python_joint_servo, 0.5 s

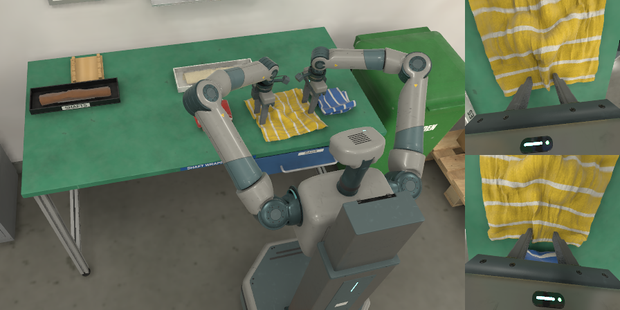R joints 124 24 -111 99 -61 81 -28, 576 -90 874, 0 0 -100, 100 9 0, 53. L joints 132 27 -122 104 -55 74 -23, 557 130 874, 0 0 -100, -100 -9 0, 53. Torso joints 443. Base. Camera -574 588 2195, 58 -18 -80, -24 -97 5
right.servo_j([2.161, 0.415, -1.940, 1.721, -1.059, 1.406, -0.496])
right.gripper.move(0.053)
left.servo_j([2.307, 0.463, -2.131, 1.818, -0.964, 1.284, -0.406])
left.gripper.move(0.053)
torso.move(0.443)
base.move(0.000, 0.000, 0.000)

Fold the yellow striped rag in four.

right.servo_j([2.145, 0.405, -1.942, 1.685, -1.071, 1.407, -0.518])
right.gripper.move(0.038)
left.servo_j([2.288, 0.457, -2.131, 1.781, -0.969, 1.292, -0.430])
left.gripper.move(0.038)
